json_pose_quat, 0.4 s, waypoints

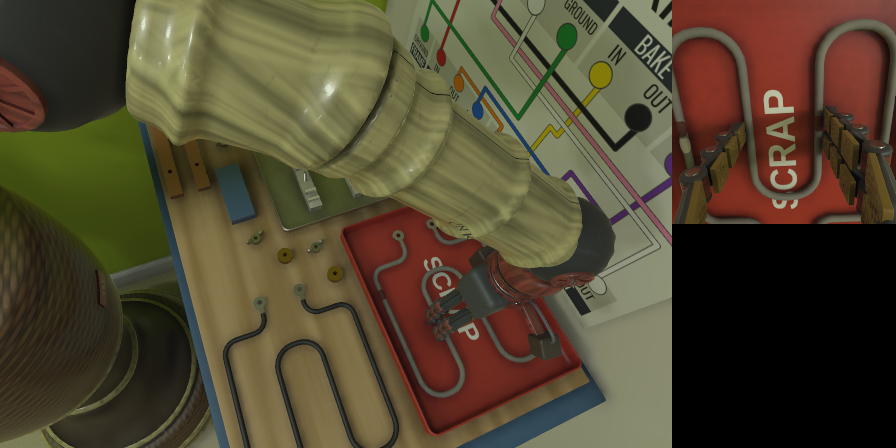R 742 -225 37, 1 0 -100, -100 -7 -1, 75. Camera 473 -305 651, 19 41 -89, 95 -30 7
{"arm": {"position": [0.742, -0.225, 0.037], "rotation": [0.002, -0.731, 0.683, -0.003], "gripper": 0.075}}

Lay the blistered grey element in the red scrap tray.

{"arm": {"position": [0.741, -0.225, 0.033], "rotation": [0.002, -0.731, 0.683, -0.002], "gripper": 0.088}}
